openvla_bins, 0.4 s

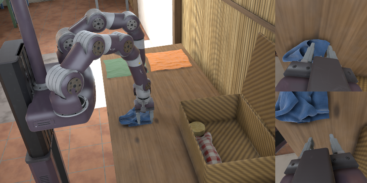R 39 149 1489, 7 83 55, 99 -14 8, 56. L 30 66 1662, 6 84 54, 99 -13 8, 44. Base. Camera 1011, -8 -84 -54

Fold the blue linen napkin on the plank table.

128 128 128 128 128 128 153 128 134 131 128 128 128 121 128 128 128
